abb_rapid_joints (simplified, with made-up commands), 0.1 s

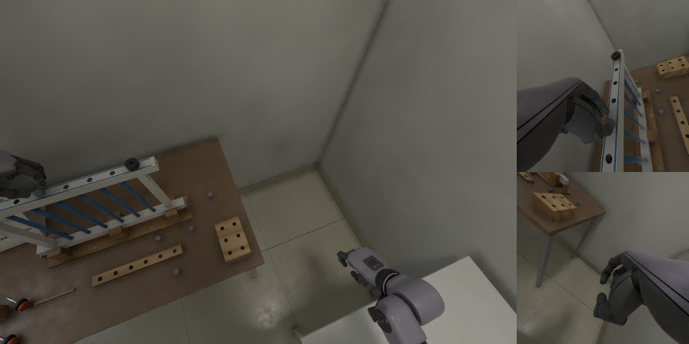R joints -36 23 134 21 -58 -6, 288 -292 106, 0 0 -100, 94 35 0, 7, tips 16 31 108, 22 62 110, 5 44 74, -11 40 66, -27 38 59. L joints 32 56 92 82 -94 -35, 516 493 375, 0 -1 -100, -70 71 -1, 18, tips 15 -31 124, 22 -63 125, 5 -64 125, -11 -41 63, -27 -37 58. Torso joints 477. Base. Head -6 60. Camera 226 -7 854, 50 -6 -87, -11 -99 0
T_ROB_R: MoveAbsJ [-36.4,22.7,134.0,21.4,-58.0,-5.5], v10, fine, tool0;
T_ROB_R: g_MoveTo 6.9;
T_ROB_R: Set_thumb [15.7,30.9,108.3];
T_ROB_R: Set_index [22.2,61.8,109.8];
T_ROB_R: Set_middle [5.0,43.7,74.1];
T_ROB_R: Set_ring [-11.3,40.3,66.1];
T_ROB_R: Set_little [-27.1,37.9,59.1];
T_ROB_L: MoveAbsJ [32.4,56.0,92.3,81.8,-94.1,-34.6], v10, fine, tool0;
T_ROB_L: g_MoveTo 17.7;
T_ROB_L: Set_thumb [15.0,-30.8,124.2];
T_ROB_L: Set_index [21.9,-63.2,125.3];
T_ROB_L: Set_middle [5.0,-63.8,124.7];
T_ROB_L: Set_ring [-11.4,-40.8,63.4];
T_ROB_L: Set_little [-27.0,-37.2,57.7];
Set_torso [477.1];
Set_base [0.0,0.0,0.0];
Set_head [-6.4,59.9];

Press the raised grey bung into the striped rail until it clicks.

T_ROB_R: Set_thumb [15.8,30.9,108.3];
T_ROB_R: Set_index [21.7,61.2,109.8];
T_ROB_R: Set_middle [5.0,43.9,73.5];
T_ROB_R: Set_ring [-11.5,40.3,66.2];
T_ROB_R: Set_little [-27.3,37.8,58.6];
T_ROB_L: g_MoveTo 9.6;
T_ROB_L: Set_thumb [15.0,-34.2,123.8];
T_ROB_L: Set_index [21.9,-58.8,125.2];
T_ROB_L: Set_middle [5.0,-60.5,124.7];
T_ROB_L: Set_ring [-11.7,-40.5,66.2];
T_ROB_L: Set_little [-26.7,-37.1,60.0];
